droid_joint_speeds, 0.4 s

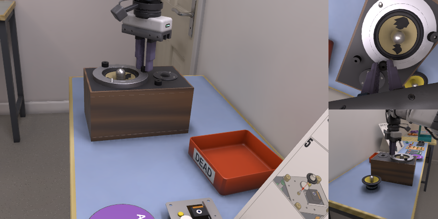R joints -32 107 83 100 72 94 -97, 708 -174 159, 0 0 -100, -47 88 0, 16. Torso joints 597. Base. Camera 323 -873 433, 49 75 -44, 86 -51 8

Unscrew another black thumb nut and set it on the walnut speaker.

[-0.01, 0.22, 0.18, -0.01, -0.18, -0.19, -2.00, 0.91, 0.000, 0.000, 0.000, 0.000]
